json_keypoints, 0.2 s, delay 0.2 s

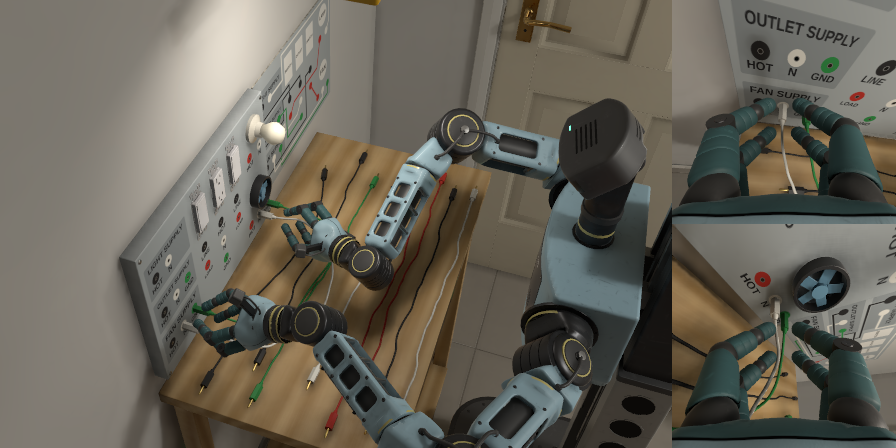R 600 -6 108, 87 -47 -17, -3 -38 93, 16, tips 19 -16 131, 19 16 131, -19 17 131, -19 -17 131. L 623 314 160, 91 -5 -42, 2 -98 18, 16, tips 19 16 131, 19 -16 131, -19 -17 131, -19 16 131. Base. Camera 174 963 1169, 23 -66 -71, -94 -33 0
{"right": {"points": [495.7, 50.6, 127.7, 600.3, 1.1, 91.3, 599.4, -12.3, 124.1], "thumb": [18.6, -15.9, 130.9], "index": [18.6, 15.8, 130.8], "middle": [-18.6, 16.6, 130.8], "ring": [-18.6, -16.7, 130.9]}, "left": {"points": [514.2, 320.6, 210.1, 623.5, 296.4, 163.1, 622.6, 332.1, 156.7], "thumb": [18.6, 16.2, 131.0], "index": [18.6, -16.2, 130.9], "middle": [-18.6, -16.5, 130.8], "ring": [-18.6, 16.3, 131.0]}, "base": [0.0, 0.0, 0.000]}

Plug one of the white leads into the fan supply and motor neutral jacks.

{"right": {"points": [474.3, 7.0, 135.5, 570.2, -59.0, 100.4, 560.2, -79.0, 132.4], "thumb": [18.6, -17.9, 130.9], "index": [18.6, 17.8, 130.8], "middle": [-18.6, 17.2, 130.7], "ring": [-18.6, -17.7, 130.9]}, "left": {"points": [502.9, 287.8, 245.5, 610.6, 293.9, 189.4, 597.5, 330.8, 182.3], "thumb": [18.6, 18.2, 131.0], "index": [18.6, -18.2, 130.9], "middle": [-18.6, -17.1, 130.8], "ring": [-18.6, 18.3, 131.0]}}
